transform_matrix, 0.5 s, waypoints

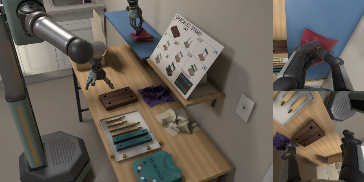R 360 -248 206, 13 22 -97, -88 48 0, 126, tips 0 -76 145, 23 74 147, 0 74 147, -23 74 147. L 730 52 396, 24 1 -97, 96 17 24, 0, tips 0 7 146, 23 -2 146, 0 -11 149, -23 -1 146. Base. Camera 68 -1433 1113, 32 72 -61, 92 -39 3
right matrix: -0.463 -0.877 0.125 0.360 -0.849 0.480 0.220 -0.248 -0.253 -0.004 -0.967 0.206; gripper: 0.126; thumb: 0.000 -0.076 0.145; index: 0.023 0.074 0.147; middle: 0.000 0.074 0.147; ring: -0.023 0.074 0.147
left matrix: -0.166 0.956 0.242 0.730 0.986 0.170 0.006 0.052 -0.036 0.240 -0.970 0.396; gripper: 0.000; thumb: 0.000 0.007 0.146; index: 0.023 -0.002 0.146; middle: 0.000 -0.011 0.149; ring: -0.023 -0.001 0.146
base: 0.000 0.000 0.000

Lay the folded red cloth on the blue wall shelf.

right matrix: -0.463 -0.878 0.125 0.360 -0.850 0.479 0.219 -0.248 -0.253 -0.005 -0.968 0.206; thumb: 0.000 -0.075 0.145; index: 0.023 0.073 0.147
left matrix: -0.166 0.956 0.242 0.733 0.986 0.170 0.005 0.052 -0.036 0.239 -0.970 0.398; gripper: 0.036; thumb: 0.000 0.031 0.145; index: 0.023 -0.028 0.147; middle: 0.000 -0.030 0.146; ring: -0.023 -0.027 0.147
